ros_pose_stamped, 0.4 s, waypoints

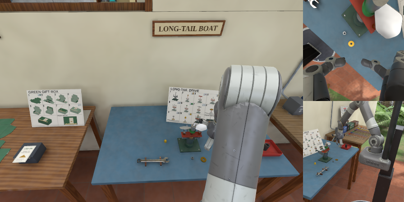R 529 -217 194, 5 -4 -100, 74 -67 7, 41, tips 0 -33 158, 30 122 159, 0 31 160, -30 124 157. Base. Camera 25 154 926, 78 -2 -63, -3 -100 0
pose: {position: {x: 0.5288, y: -0.2171, z: 0.1937}, orientation: {x: 0.914, y: 0.404, z: 0.014, w: 0.031}}
gripper: {position: 0.0409}
thumb: {thumb_x: 0.0000, thumb_y: -0.0332, thumb_z: 0.1579}
index: {index_x: 0.0303, index_y: 0.1222, index_z: 0.1593}
middle: {middle_x: 0.0000, middle_y: 0.0310, middle_z: 0.1602}
ring: {ring_x: -0.0303, ring_y: 0.1245, ring_z: 0.1568}
base: {forward: 0.0000, left: 0.0000, turn_left: 0.000}

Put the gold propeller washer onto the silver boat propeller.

pose: {position: {x: 0.5295, y: -0.2161, z: 0.0355}, orientation: {x: 0.923, y: 0.384, z: 0.013, w: 0.031}}
gripper: {position: 0.0412}
thumb: {thumb_x: 0.0000, thumb_y: -0.0331, thumb_z: 0.1580}
index: {index_x: 0.0303, index_y: 0.1254, index_z: 0.1561}
middle: {middle_x: 0.0000, middle_y: 0.0313, middle_z: 0.1603}
ring: {ring_x: -0.0303, ring_y: 0.1245, ring_z: 0.1567}
